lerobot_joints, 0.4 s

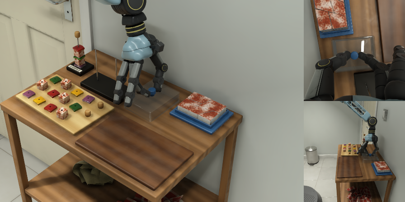R joints -56 97 -55 66 -125 -50 -4, 770 274 63, 8 -36 -93, -98 -20 -1, 19, tips 0 -22 176, 30 113 167, 0 20 178, -30 112 167. Torso joints 882. Camera 147 -836 967, 39 70 -60, 87 -49 1
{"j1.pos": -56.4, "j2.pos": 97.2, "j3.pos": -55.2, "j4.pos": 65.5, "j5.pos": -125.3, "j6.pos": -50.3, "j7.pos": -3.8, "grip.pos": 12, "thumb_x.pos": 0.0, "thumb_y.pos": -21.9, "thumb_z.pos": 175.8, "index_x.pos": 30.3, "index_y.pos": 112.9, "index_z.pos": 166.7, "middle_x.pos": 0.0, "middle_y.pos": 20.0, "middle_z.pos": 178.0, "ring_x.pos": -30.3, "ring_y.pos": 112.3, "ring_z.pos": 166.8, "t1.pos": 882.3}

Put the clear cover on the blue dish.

{"j1.pos": -57.3, "j2.pos": 94.7, "j3.pos": -55.4, "j4.pos": 68.8, "j5.pos": -125.5, "j6.pos": -50.0, "j7.pos": -6.6, "grip.pos": 3, "thumb_x.pos": 0.0, "thumb_y.pos": -16.9, "thumb_z.pos": 173.8, "index_x.pos": 30.3, "index_y.pos": 106.0, "index_z.pos": 171.1, "middle_x.pos": 0.0, "middle_y.pos": 10.9, "middle_z.pos": 175.0, "ring_x.pos": -30.3, "ring_y.pos": 98.9, "ring_z.pos": 175.2, "t1.pos": 882.4}
